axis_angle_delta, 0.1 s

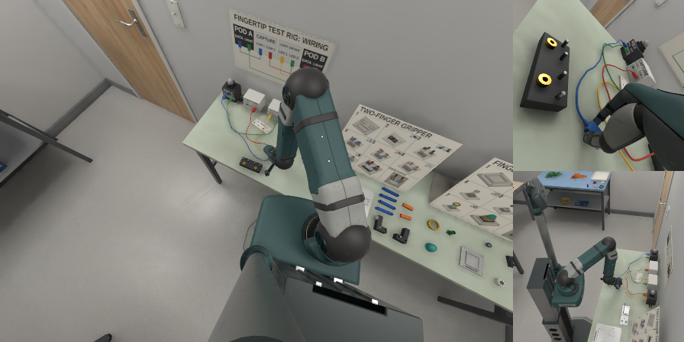R 416 228 16, 12 -12 -99, 71 70 1, 6, tips 16 32 125, 15 61 126, 7 44 67. Base. Camera -7 188 894, 35 10 -93, 27 -96 0

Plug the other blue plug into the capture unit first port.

position: -0.2 0.0 -0.4; rotation: -0.41 -0.45 0.79 13.5; gripper: 0.0; thumb: -0.2 0.7 -0.2; index: 0.1 -0.8 -0.2; middle: 0.0 0.0 0.0
base: 0.0 0.0 0.0
